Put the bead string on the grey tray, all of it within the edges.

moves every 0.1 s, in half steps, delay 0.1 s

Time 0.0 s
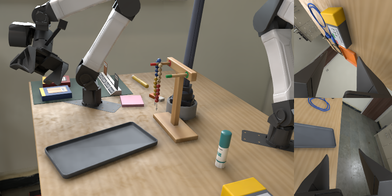C524 R438567430510550414432440457075 L590579370449558436581557487075

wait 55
R523500499502484504493
R546502499504468508487
R563498499506454509500
R570494500506448509493
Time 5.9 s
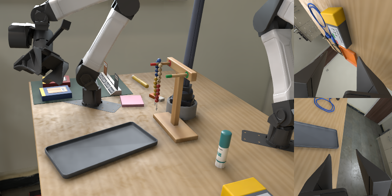C524 R442567430518552416438440450062 L590579370449558436581557487075

R576492499506444512500
R577494500506444512494
R578496503508444513500
R578500503509444512493
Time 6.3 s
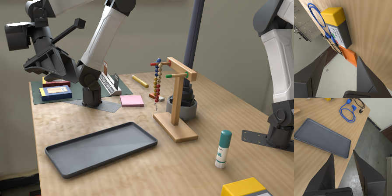C524 R457566429542557429465438430049 L590579370449558436581557487075

R578500503508442513500
R579500504507442510494
R576500504506444512500
R575500503508444513493
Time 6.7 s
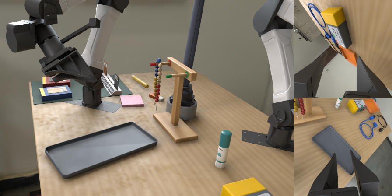C524 R472566429560563452499440420036 L590579370449558436581557487075

R572500504506444515500
R572500504506442515500
R570500507505444514500
R570500512506442512500
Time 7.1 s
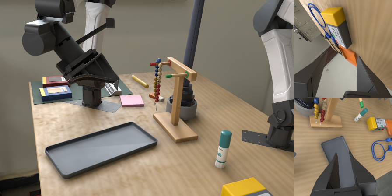C524 R487566430568571479534445423029 L590579370449558436581557487075

R567502520506442512500
R563504522508444513500
R561504525506444515500
R559504529508444513500
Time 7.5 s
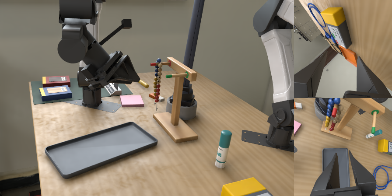C524 R502567433563577511567453443029 L590579370449558436581557487075

R549504529506452512500
R537504525506464509500
R520502517504480505500
hold
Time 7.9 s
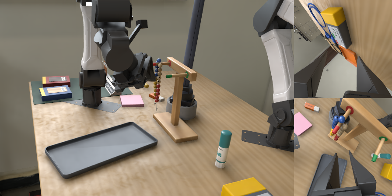C524 R511567437553579530583459463029 L590579370449558436581557487075

hold
hold
R498500499500498503500
hold
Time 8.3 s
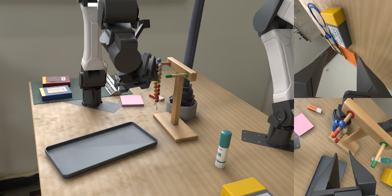C524 R512567438552579532584459465029 L590579370449558436581557487075

hold
hold
hold
hold
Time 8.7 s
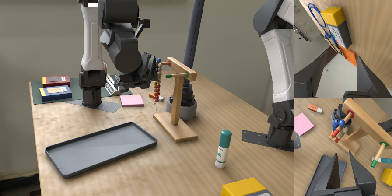C524 R512567438551580532585460465029 L590579370449558436581557487075

hold
hold
hold
hold
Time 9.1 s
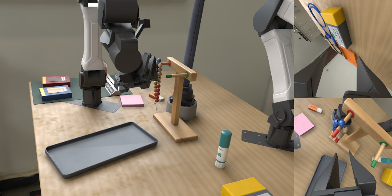C524 R512567438551580532585460465029 L590579370449558436581557487075

hold
hold
hold
hold
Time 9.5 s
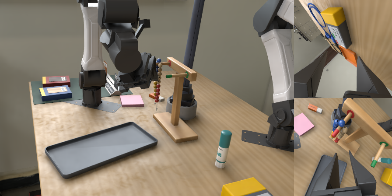C524 R512567438551580532585460465029 L590579370449558436581557487075

hold
hold
hold
hold
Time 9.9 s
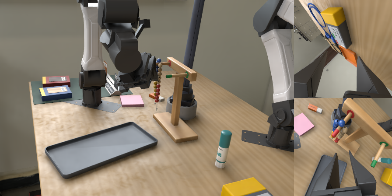C524 R512567438551580532585460465029 L590579370449558436581557487075

hold
R508510513
R517522525499498502500
R519530534498498503500
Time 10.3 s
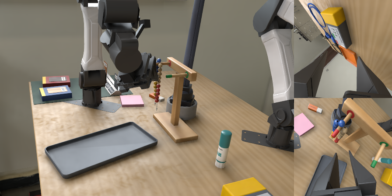C524 R513568439551580532585460465029 L590579370449558436581557487075

R520530537
R517526535
R515524531498498503500
R511520526
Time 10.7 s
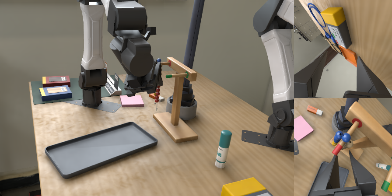C524 R516573445550581532585461466029 L590579370449558436581557487075

R509518524
hold
hold
R500502500
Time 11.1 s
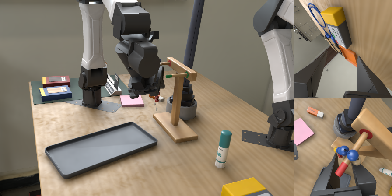C524 R518576449548581532586462467029 L590579370449558436581557487075

R500502500497500500497
hold
hold
R499500502498500499497
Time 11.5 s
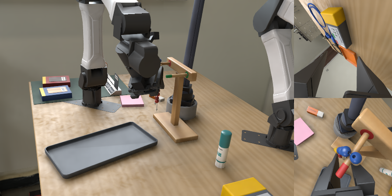C524 R518577449548582532586462467026 L590579370449558436581557487075

hold
R500500503498500499497
R502500501
R502500501500498500497
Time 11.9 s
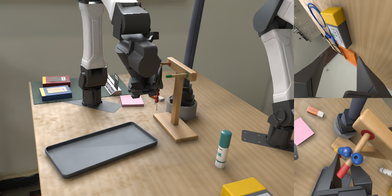C524 R518577449549582531586461467020 L590579370449558436581557487075

hold
R501500498498500499497
hold
R502500501500500500497
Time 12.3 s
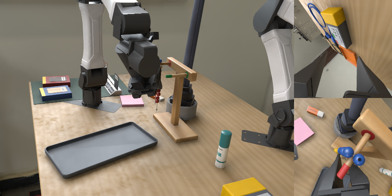C524 R518577449549582531586461467014 L590579370449558436581557487075

hold
R501500498500500500497
hold
hold
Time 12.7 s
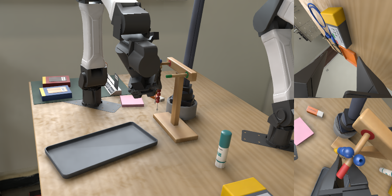C524 R518577450548582532586462467010 L590579370449558436581557487075

hold
hold
hold
hold
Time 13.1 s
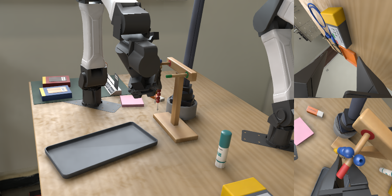C524 R518577450549582532586462467010 L590579370449558436581557487075

hold
hold
R500494497497500500500
R497488490494500498500
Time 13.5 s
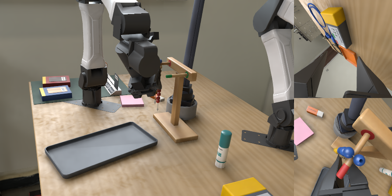C524 R518577449549582531586462467010 L590579370449558436581557487075

R494476485488500499500
R490464480484502498500
R485446476480504497500
R478434476475506497500
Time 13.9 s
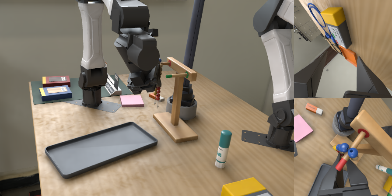C524 R517572446549583525586458469010 L590579370449558436581557487075

R472422477470506497500
R468418483468506496500
R467424491470504497500
R466432495472504497500
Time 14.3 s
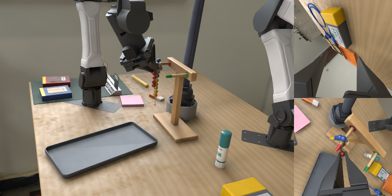C524 R512559442552585508584452474010 L590579370449558436581557487075

R470446500477504498500
R473462503482504497500
R478476503488502499500
R483484502491502498500
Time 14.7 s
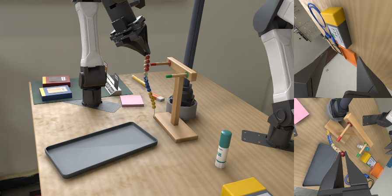C524 R506549442553584494582447480010 L590579370449558436581557487075

R492490501
hold
hold
hold
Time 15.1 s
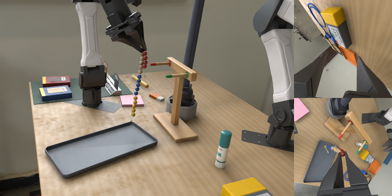C524 R504547442553584490582446481010 L590579370449558436581557487075

hold
hold
hold
hold
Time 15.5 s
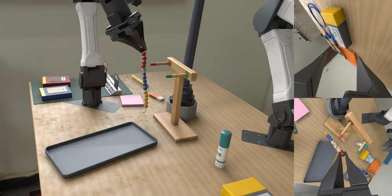C524 R504547442553584490582446481010 L590579370449558436581557487075

hold
hold
hold
hold
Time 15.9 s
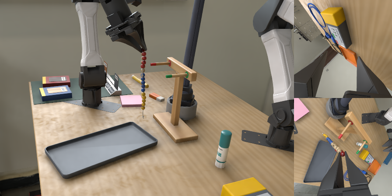C524 R504547442553584490582446481010 L590579370449558436581557487075

hold
hold
hold
hold
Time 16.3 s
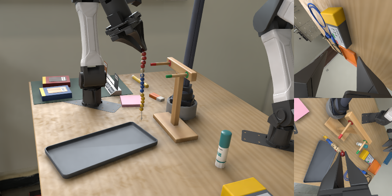C524 R504547442553584490582446481010 L590579370449558436581557487075

hold
hold
hold
hold
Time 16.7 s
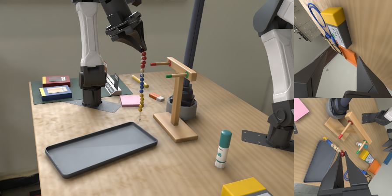C524 R504547442553584490582446481010 L590579370449558436581557487075

hold
hold
hold
hold
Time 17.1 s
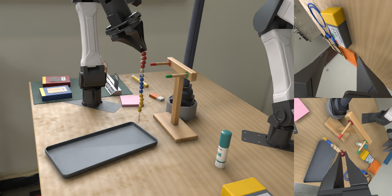C524 R504547442553584490582446481010 L590579370449558436581557487075

hold
hold
hold
hold
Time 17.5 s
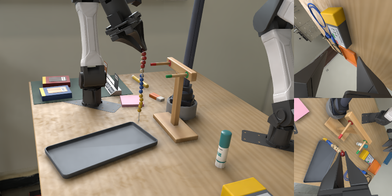C524 R504547442553584490582446481010 L590579370449558436581557487075

hold
hold
hold
hold
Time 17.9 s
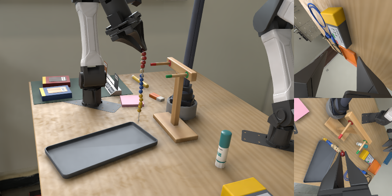C524 R504547442553584490582446481010 L590579370449558436581557487075

hold
hold
hold
hold
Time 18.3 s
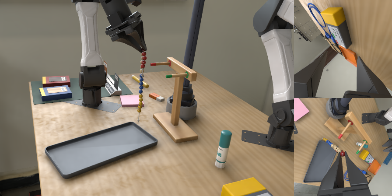C524 R504547442553584490582446481010 L590579370449558436581557487075

hold
hold
hold
hold
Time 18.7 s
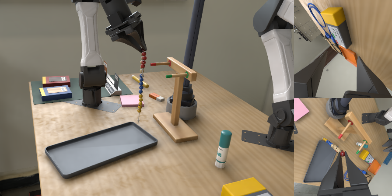C524 R504547442553584490582446481010 L590579370449558436581557487075

hold
hold
hold
hold
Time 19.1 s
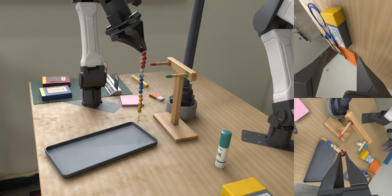C524 R504547442553584490582446481010 L590579370449558436581557487075

hold
hold
hold
hold
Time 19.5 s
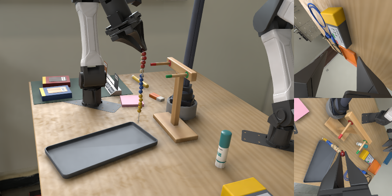C524 R504547442553584490582446481010 L590579370449558436581557487075

hold
hold
hold
hold
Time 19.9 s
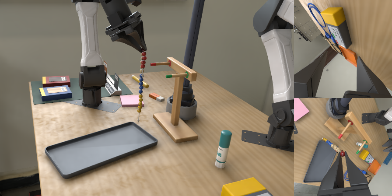C524 R504547442553584490582446481010 L590579370449558436581557487075

hold
hold
hold
hold
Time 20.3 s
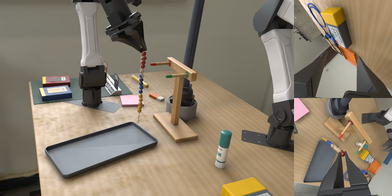C524 R504547442553584490582446481010 L590579370449558436581557487075

R497496498499500502500
R495496494
R494496485498500503500
R493498480496502505500
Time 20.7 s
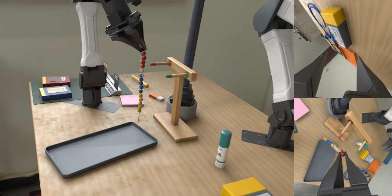C524 R504547441553584490582446481010 L590579370449558436581557487075

R493498472495504506500
R491500466497504508500
R488502459497504508500
R485504456496504509500
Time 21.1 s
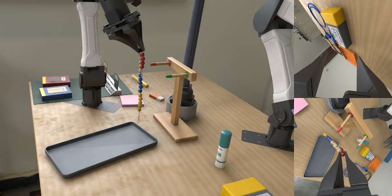C524 R503547436550586487584449481010 L590579370449558436581557487075

R485508456493504510500
R483514455493504510500
R480520453493504512500
R477526451493504512500
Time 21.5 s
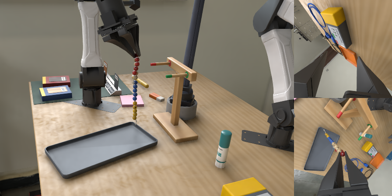C524 R499549427543589482587454480010 L590579370449558436581557487075

R476534452492506511500
R473542455492506511500
R472550464492506514500
R472556467492506514500
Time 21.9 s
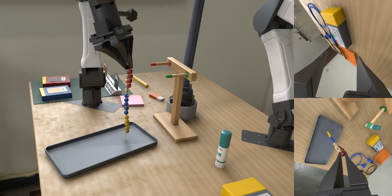C524 R495555420536591477589460479010 L590579370449558436581557487075

R471562471493504512500
R469566472494504511500
R469568475496504509500
R469570475497502508500
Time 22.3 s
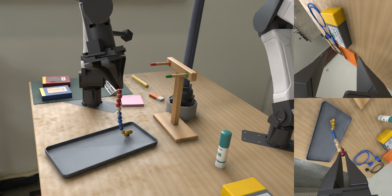C524 R489568413526592472592467478010 L590579370449558436581557487075

R467572473498502509500
R464572471498502509500
R461572471500502507500
R460568473500502507500
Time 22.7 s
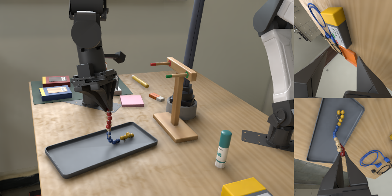C524 R483580409521593470593471477010 L590579370449558436581557487075

R462564474
R462558477498500506500
R464552481498500506500
R468544483501502506500
